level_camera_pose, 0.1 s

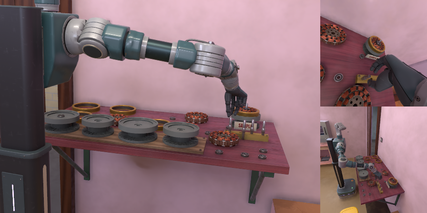R 321 371 1445, 0 100 -1, 60 1 80, 26, tips 15 26 124, 24 68 125, 6 68 125, -10 40 66, -21 39 59. Base. Camera 478, 1 24 97, 100 -4 0
R580593611500600499560501580026t500500500i500500500m500500500r500500500l500500500 B500500500

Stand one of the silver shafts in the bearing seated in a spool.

R580598611500600500561500579026r500500499l500500499
